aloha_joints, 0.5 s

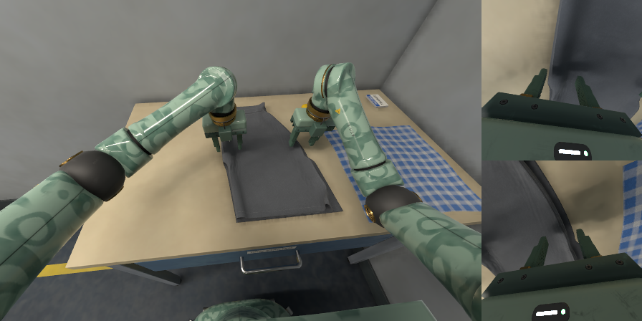R joints 53 19 -19 93 139 165 129, 569 -241 847, 11 5 -99, -1 -100 -6, 56. L joints 77 3 -61 72 98 -124 101, 572 -10 849, 8 -7 -99, 0 -100 7, 56. Torso joints 240. Base. Head -6 52. Camera 184 -8 1267, 62 -6 -79, -10 -100 0
[1.345, 0.048, -1.073, 1.258, 1.702, -2.160, 1.765, 0.51, 0.922, 0.335, -0.327, 1.625, 2.421, 2.872, 2.252, 0.51, 0.240, 0.000, 0.000, 0.000, -0.100, 0.902]

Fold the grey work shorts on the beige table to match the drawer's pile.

[1.329, 0.047, -1.074, 1.253, 1.674, -2.138, 1.746, 0.51, 0.903, 0.317, -0.309, 1.613, 2.412, 2.848, 2.249, 0.51, 0.240, 0.000, 0.000, 0.000, -0.100, 0.902]
